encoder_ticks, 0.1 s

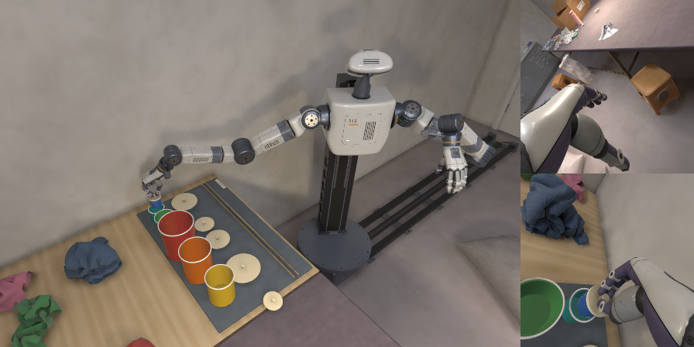R joints 17 62 55 43 5 -66 15, 247 -945 171, 0 -5 -100, 9 -99 5, 6, tips 15 35 124, 24 54 125, 5 59 125, -10 43 56, -22 42 51. L joints 55 53 -23 135 63 -113 53, 440 250 342, 0 0 -100, -100 0 0, 96, tips 15 12 123, 21 -106 124, 4 -106 125, -13 -107 122, -28 -104 102. Torso joints 681. Base. Camera 1499 -494 1253, -78 2 -62, 4 100 -2
2236,2758,2678,2532,2101,1298,2220,6,15,35,124,24,54,125,5,59,125,-10,43,56,-22,42,51,2676,2654,1783,3586,2770,761,2652,96,15,12,123,21,-106,124,4,-106,125,-13,-107,122,-28,-104,102,681,0,0,2048

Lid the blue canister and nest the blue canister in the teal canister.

2254,2759,2643,2490,2086,1333,2237,0,16,49,119,22,48,123,5,51,121,-10,43,56,-21,41,51,2676,2654,1783,3586,2770,761,2652,96,15,12,123,21,-106,124,4,-106,125,-13,-107,122,-28,-104,102,681,0,0,2048
